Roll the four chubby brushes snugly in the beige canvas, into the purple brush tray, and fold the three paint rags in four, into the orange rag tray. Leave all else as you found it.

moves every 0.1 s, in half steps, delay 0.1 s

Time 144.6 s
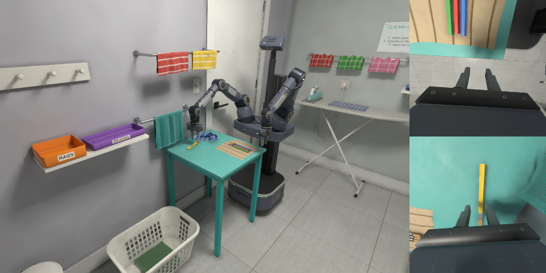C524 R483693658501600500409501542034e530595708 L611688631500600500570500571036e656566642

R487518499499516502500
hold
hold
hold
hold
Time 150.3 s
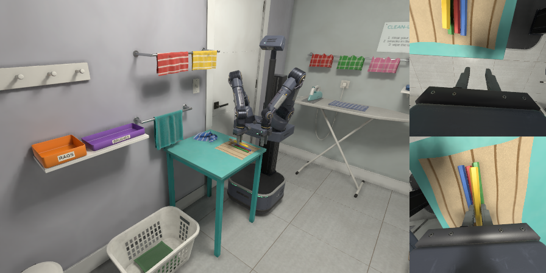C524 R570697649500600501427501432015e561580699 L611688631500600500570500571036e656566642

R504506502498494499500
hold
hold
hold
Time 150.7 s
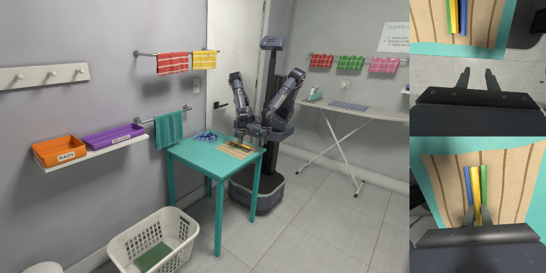C524 R571699649501600500430500428015e561580698 L611688631500600500570500571036e656566642

hold
R502502505
R505506509
R507508509
R508508508499500502509
hold
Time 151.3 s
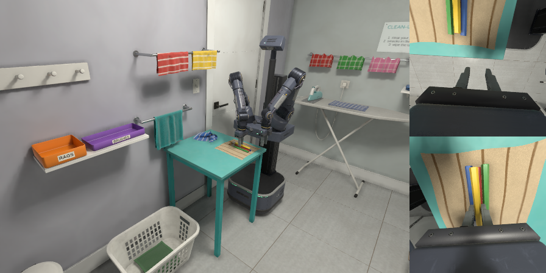C524 R572700650500600500430500429015e562580698 L611688631500600500570500571036e656566642

R501500503500500500500
hold
hold
hold
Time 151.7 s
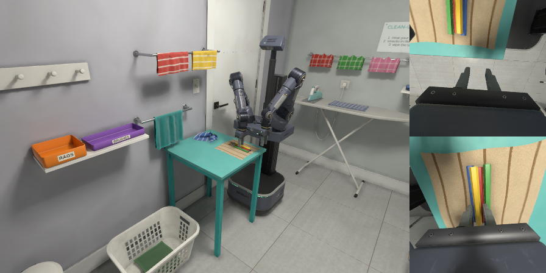C524 R573701650500600500430500428024e562580698 L611688631500600500570500571036e656566642

R500490504
R501480509500500500503
R501472518
R500472526500500500504 L498498504
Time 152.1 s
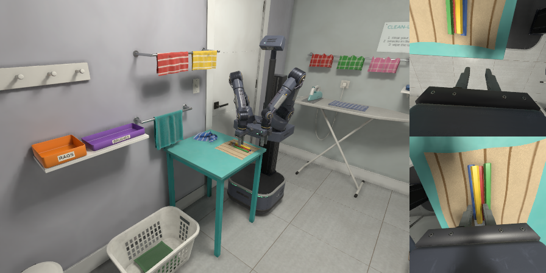C524 R573697652500600500430500428027e562578700 L611688631500600500570500571036e656566642

R499476537 L492500514
R499482543 L483502525
R499488548 L475502533
R498492549500500500503 L470504539
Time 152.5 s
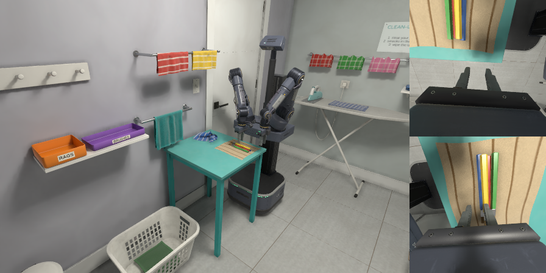C524 R573693660500600500430500429028e562573707 L608689635500600500570500571036e652566643

R499498554 L467508547
R499504552 L466512549
R498510549 L464518548
R499514543500500500503 L467522547
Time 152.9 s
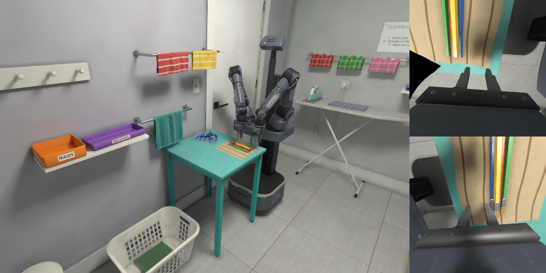C524 R572694671500600500430500429031e562570712 L601692645500600500570500571036e643567644

R499518537 L474528541
R499522532 L479532534
R501524522 L484532526
R501522513 L490528518
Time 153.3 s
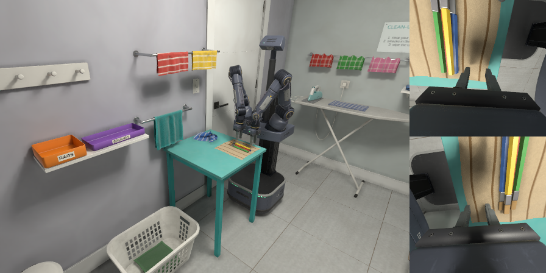C524 R572699677500600500430500428034e562570711 L596698652500600500570500571036e631570645

R499512506 L496516509
R500504504500500500503
hold
hold
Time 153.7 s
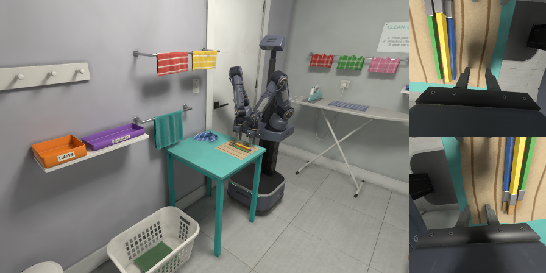C524 R572701678500600500430500428037e563571709 L595700653500600500570500571036e628571646

hold
hold
R499510497 L502512501
R497520497 L502522501
R498520499 L500520500
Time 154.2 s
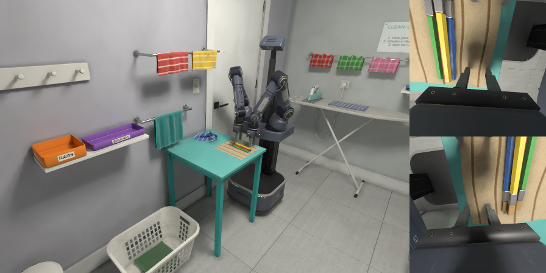C524 R572701678500600500430500428037e563571709 L595701653500600500570500571036e627572645

R500512500 L500512500
R502506501 L501506503
R500504500 L501504503
R499504502500500500497
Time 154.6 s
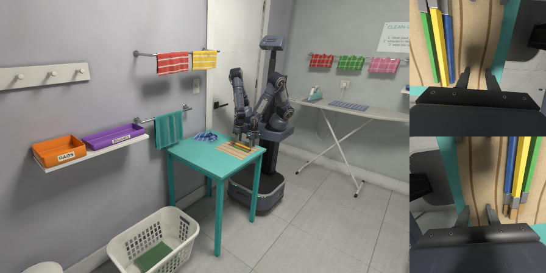C524 R572705677500600500430500428037e563573705 L595705653500600500570500571036e624573645

R502504501500500500508 L500504500
hold
hold
R499504502
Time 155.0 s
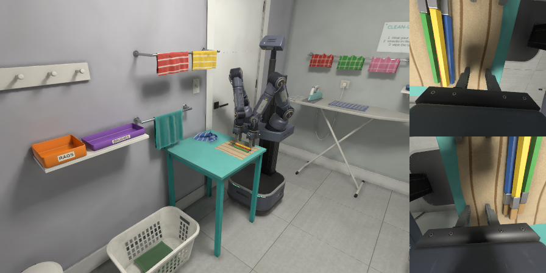C524 R572705677500600500430500428035e563573705 L595705653500600500570500571036e624574645

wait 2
R500504500500500500495 L500504500500500500495
R498504499 L498504499
R496504498500500500495 L497504497499500502495
R496504498 L495502496
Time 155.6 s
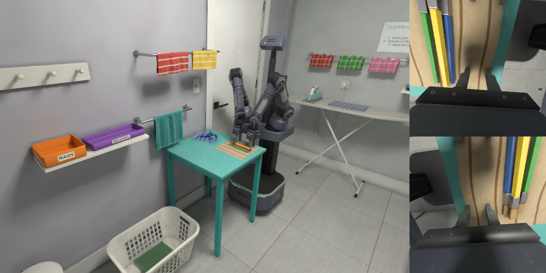C524 R572705677500600500430500428031e562574705 L595705653500600500570500571036e624574645

R496502498500500500495
R497502497 L497502497500500500495
R496502498500500500495 L497502497
R496502498 L497502497500500500495
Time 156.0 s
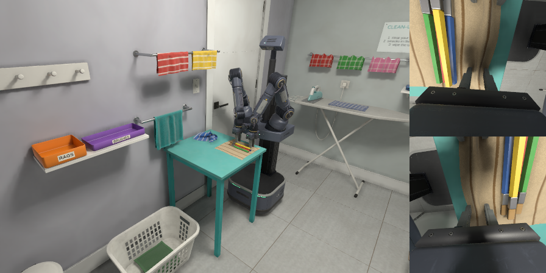C524 R571705676500600500430500428030e562574705 L594705652500600500570500571026e624574644

R496502498500500500504 L497502497
R497502497500500500504 L497502497500500500495
R493502495499500502504 L496502494
R493502495499500502504 L494502493499500502495
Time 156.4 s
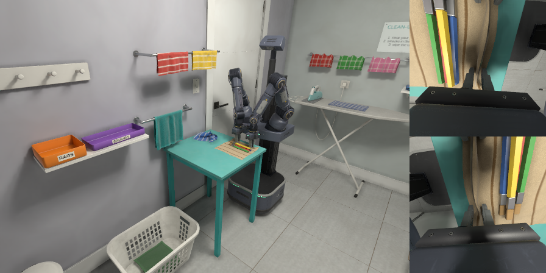C524 R570705675500600500430500428017e561574705 L593705651500600501570499571016e624575643

R495502496500500500504
R498502499500502500504 L498502499500500500497
R500502500500500500504
R501502503500500500504 L500502500500500500497
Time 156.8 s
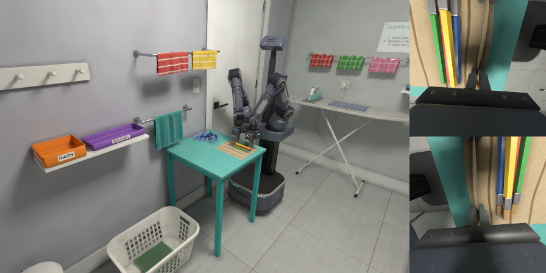C524 R569705675500600500430500429005e561574705 L592705650500600501570500571007e625575643

R499502502500500500504
R501502503500500500504
hold
L502502501498500499497
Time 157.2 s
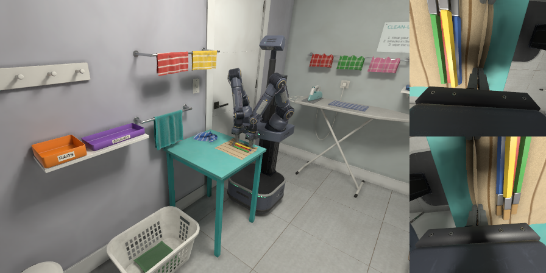C524 R569705675500600500430500429002e560574705 L592705650500600501570500571002e625575643

hold
hold
R496492498 L499492497500498500504
R493482495 L497482497
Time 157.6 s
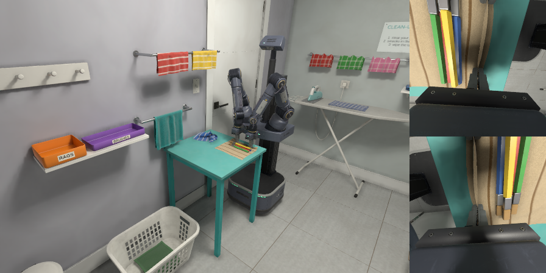C524 R569705675500600500430500429002e560574705 L592705650500600500570500571002e624575643

R491474492 L495474496
R491474492 L493474495
R490478489 L491478490
R488482486 L488480486
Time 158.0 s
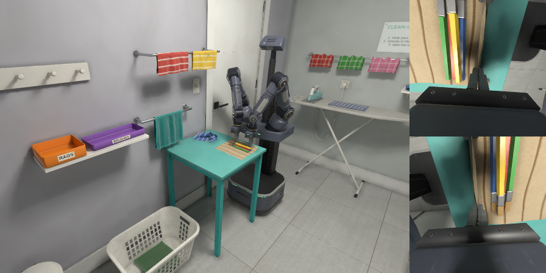C524 R567700673500600500430500429002e558573709 L591700649500600500570500572002e628573643

R487482486 L488482486
R487482486 L487482486
R488486486 L488488486
R487490486 L487492486
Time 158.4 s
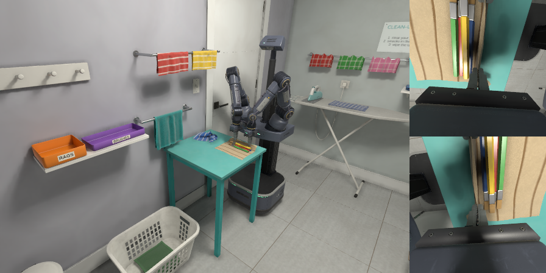C524 R564696669500600500430500429002e556572712 L588696645500600500570500572002e632572641

R486494487 L486494487
R487496486 L486494487
R487500486 L488498486
R485502485 L487502486
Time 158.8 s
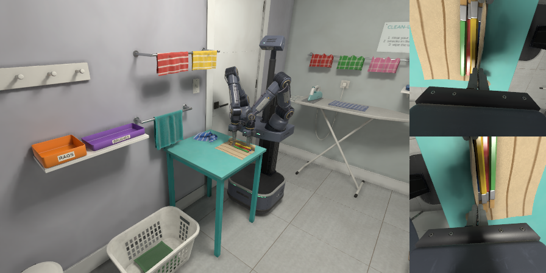C524 R561695666500600500430500429002e554573711 L585695642500600500570500572002e631573640

R483504484 L485504485
R484504482 L487504486
L492504492
hold
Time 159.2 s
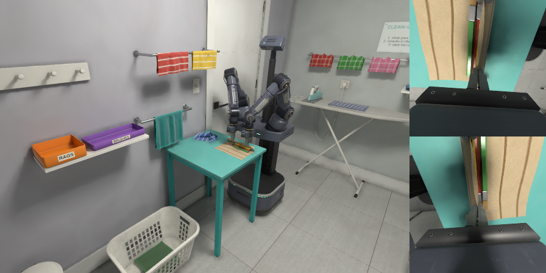C524 R558696663500600500430500429002e553575710 L582696639500600500570500572002e630575638

L502498501499500502500
R499500502 L502498501
hold
hold
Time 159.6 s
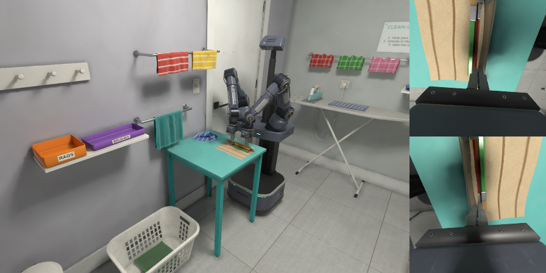C524 R558696662500600500430500429002e553575710 L582696639500600500570500572002e630575638

hold
R502498501510500491500 L500498500508500491500
R500498500519500482500 L500498500519500480500
R499500497524500475500 L498500499525500476500
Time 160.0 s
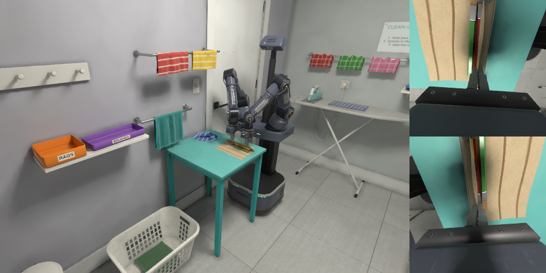C524 R558696662504600505430507429002e551576709 L582696639504600504570494572002e630576637

R500500500524500475500 L500500500525500476500
R502498501524500475500 L500498500525502478500
R502498501525500478500 L499498502525500478500
R500498500525500478500 L499498502525500478500
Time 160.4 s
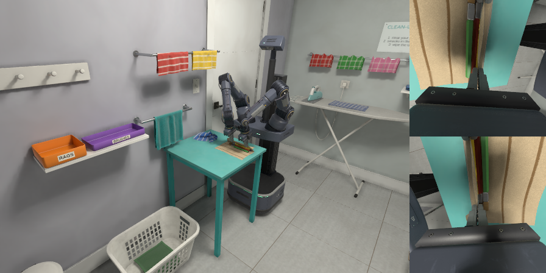C524 R557696662524594524434534433002e541587704 L581696639523594525566466567002e625587628

R500498500523500477500 L500500500524500475500
R499498502523500477500 L500500500524500475500
R499500502525500476500 L500498500523500477500
R500500500525500476500 L500498500525500478500
